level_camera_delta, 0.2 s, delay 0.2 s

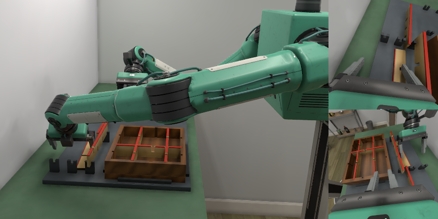R -106 366 1252, -3 65 -76, -100 0 4, 27. L -277 477 1122, -2 77 64, 100 0 3, 110. Base. Camera 510, 1 29 96, 100 -4 0

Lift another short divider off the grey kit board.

R500500500500500500500 L493502500500500501458 B500500500
